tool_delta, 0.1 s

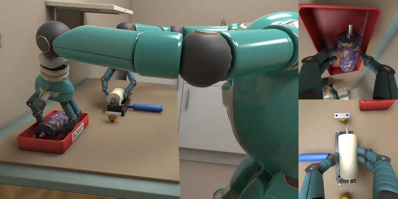R -97 244 863, -4 88 -47, -100 -1 8, 41, tips 0 -29 145, 12 28 146, -12 30 146. L -229 261 612, -17 92 35, -97 -22 10, 56, tips 0 37 145, 12 -36 146, -12 -36 146. Base. Camera 309, 2 29 96, 100 -7 0

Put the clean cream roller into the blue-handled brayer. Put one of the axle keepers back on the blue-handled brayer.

R498500498500500500485t500518495i500486497m500485497 L500500500500500500501t500500500i500500500m500500500 B500500500
